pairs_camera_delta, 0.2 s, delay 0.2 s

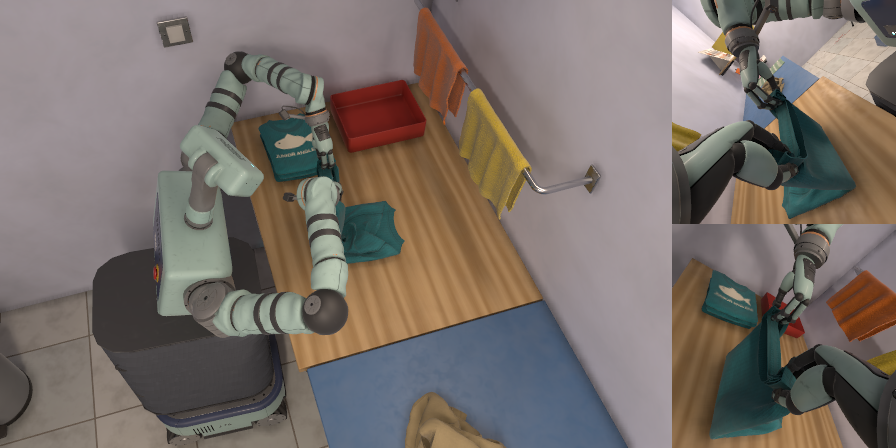R -13 -43 1534, 0 57 82, 42 -75 52, 4, tips 11 36 102, 19 51 105, 4 53 105. L -36 -167 1622, 0 58 82, -45 -73 52, 3, tips 14 -35 103, 18 -51 105, 3 -50 105. Base. Camera 2265, 0 -57 -82

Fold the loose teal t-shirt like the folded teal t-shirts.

R: position x=+25 y=+7 z=+12 rotation rx=-0.4 ry=-0.1 rz=+2.0 grip=-4 thumb thumb_x=+3 thumb_y=+14 thumb_z=-6 index index_x=-2 index_y=-14 index_z=-5 middle middle_x=+0 middle_y=-7 middle_z=-3 | L: position x=+24 y=+6 z=+12 rotation rx=-0.3 ry=-1.6 rz=+1.2 grip=-3 thumb thumb_x=+1 thumb_y=-15 thumb_z=-7 index index_x=-1 index_y=+15 index_z=-6 middle middle_x=+0 middle_y=+7 middle_z=-3 | base forward=+0 left=+0 turn_left=+0.0
